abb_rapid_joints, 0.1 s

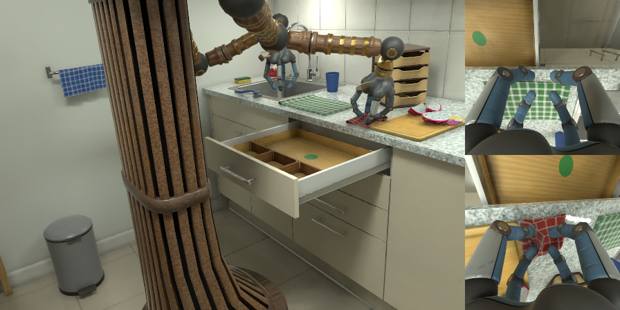R joints -48 71 99 94 -53 -97 -94, 714 -128 955, 6 37 -93, 69 66 31, 45, tips 0 -34 177, 31 0 176, 0 31 176, -31 0 176. L joints 57 51 -73 109 55 -114 -8, 638 315 1028, 0 0 -100, -71 71 0, 50, tips 0 35 179, 35 0 179, 0 -35 179, -34 0 179. Torso joints 455. Base. Camera -528 -1170 1413, 47 81 -35, 84 -53 -8
T_ROB_R: MoveAbsJ [-47.9,71.2,98.7,93.9,-53.2,-97.3,-94.3], vmax, fine, tool0;
T_ROB_R: g_MoveTo 45.0;
T_ROB_R: Set_thumb [0.0,-33.7,176.7];
T_ROB_R: Set_index [31.1,-0.1,176.0];
T_ROB_R: Set_middle [-0.1,31.0,175.9];
T_ROB_R: Set_ring [-31.0,0.1,176.0];
T_ROB_L: MoveAbsJ [57.4,51.4,-72.8,108.7,55.3,-114.5,-7.6], vmax, fine, tool0;
T_ROB_L: g_MoveTo 49.5;
T_ROB_L: Set_thumb [0.0,34.5,179.2];
T_ROB_L: Set_index [34.6,0.2,179.0];
T_ROB_L: Set_middle [0.1,-34.6,179.0];
T_ROB_L: Set_ring [-34.3,0.1,178.8];
Set_torso [454.6];
Set_base [0.0,0.0,0.0];

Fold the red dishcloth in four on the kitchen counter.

T_ROB_R: MoveAbsJ [-48.8,70.5,96.4,91.9,-56.4,-95.5,-90.5], vmax, fine, tool0;
T_ROB_R: g_MoveTo 36.6;
T_ROB_R: Set_thumb [0.0,-30.4,175.6];
T_ROB_R: Set_index [26.6,-0.1,174.5];
T_ROB_R: Set_middle [-0.1,26.5,174.4];
T_ROB_R: Set_ring [-26.5,0.1,174.5];
T_ROB_L: Set_thumb [0.0,34.6,179.2];
T_ROB_L: Set_index [34.7,0.2,178.9];
T_ROB_L: Set_middle [0.1,-34.7,179.0];
T_ROB_L: Set_ring [-34.4,0.1,178.7];
